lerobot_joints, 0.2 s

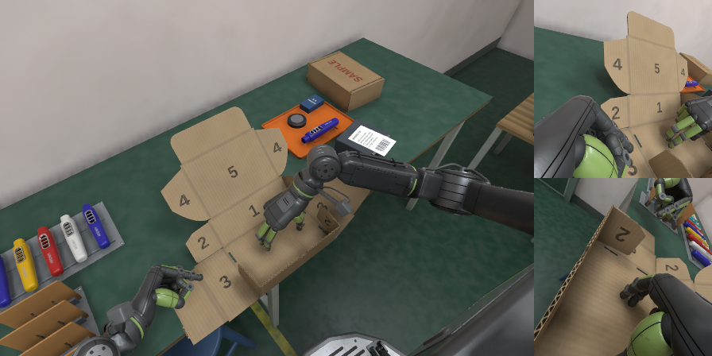R joints 45 18 -56 91 68 -72 -36, 434 32 766, 1 0 -100, 1 100 0, 80, tips 15 -1 125, 24 96 125, 6 92 124, -10 41 64, -21 39 58. L joints -8 45 10 106 98 -60 13, 408 257 836, -8 -86 -51, -100 7 5, 0, tips 21 -44 80, 17 -47 124, 6 -43 75, -10 -40 66, -22 -39 60. Torso joints 357. Base. Camera 117 237 1445, 56 -30 -77, -50 -87 -3
{"right_j1.pos": 45.3, "right_j2.pos": 17.8, "right_j3.pos": -55.8, "right_j4.pos": 90.8, "right_j5.pos": 67.5, "right_j6.pos": -72.4, "right_j7.pos": -35.8, "right_grip.pos": 84, "right_thumb_x.pos": 14.9, "right_thumb_y.pos": -1.1, "right_thumb_z.pos": 124.9, "right_index_x.pos": 23.7, "right_index_y.pos": 96.4, "right_index_z.pos": 125.3, "right_middle_x.pos": 6.1, "right_middle_y.pos": 92.4, "right_middle_z.pos": 124.4, "right_ring_x.pos": -9.7, "right_ring_y.pos": 40.7, "right_ring_z.pos": 64.3, "right_little_x.pos": -21.3, "right_little_y.pos": 39.4, "right_little_z.pos": 58.4, "left_j1.pos": -7.8, "left_j2.pos": 44.7, "left_j3.pos": 9.8, "left_j4.pos": 105.8, "left_j5.pos": 97.7, "left_j6.pos": -60.1, "left_j7.pos": 13.5, "left_grip.pos": 0, "left_thumb_x.pos": 21.5, "left_thumb_y.pos": -43.7, "left_thumb_z.pos": 80.3, "left_index_x.pos": 17.4, "left_index_y.pos": -46.8, "left_index_z.pos": 124.2, "left_middle_x.pos": 5.7, "left_middle_y.pos": -43.3, "left_middle_z.pos": 74.6, "left_ring_x.pos": -9.8, "left_ring_y.pos": -40.2, "left_ring_z.pos": 66.0, "left_little_x.pos": -22.4, "left_little_y.pos": -38.7, "left_little_z.pos": 60.0, "t1.pos": 357.2, "forward.pos": 0.0, "left.pos": 0.0, "turn_left.pos": 0.0}

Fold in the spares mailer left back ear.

{"right_j1.pos": 44.8, "right_j2.pos": 17.8, "right_j3.pos": -56.1, "right_j4.pos": 90.0, "right_j5.pos": 67.5, "right_j6.pos": -72.3, "right_j7.pos": -36.5, "right_grip.pos": 87, "right_thumb_x.pos": 15.0, "right_thumb_y.pos": -1.8, "right_thumb_z.pos": 124.6, "right_index_x.pos": 23.6, "right_index_y.pos": 95.6, "right_index_z.pos": 125.2, "right_middle_x.pos": 6.6, "right_middle_y.pos": 96.2, "right_middle_z.pos": 125.4, "right_ring_x.pos": -9.7, "right_ring_y.pos": 40.7, "right_ring_z.pos": 63.7, "right_little_x.pos": -20.6, "right_little_y.pos": 39.4, "right_little_z.pos": 57.8, "left_j1.pos": -11.0, "left_j2.pos": 39.6, "left_j3.pos": 11.0, "left_j4.pos": 105.8, "left_j5.pos": 95.2, "left_j6.pos": -52.5, "left_j7.pos": 22.5, "left_grip.pos": 0, "left_thumb_x.pos": 22.2, "left_thumb_y.pos": -44.4, "left_thumb_z.pos": 80.7, "left_index_x.pos": 17.1, "left_index_y.pos": -47.5, "left_index_z.pos": 124.7, "left_middle_x.pos": 6.4, "left_middle_y.pos": -43.3, "left_middle_z.pos": 75.0, "left_ring_x.pos": -9.9, "left_ring_y.pos": -40.2, "left_ring_z.pos": 65.9, "left_little_x.pos": -22.2, "left_little_y.pos": -38.4, "left_little_z.pos": 60.6, "t1.pos": 357.0, "forward.pos": 0.0, "left.pos": 0.0, "turn_left.pos": 0.0}
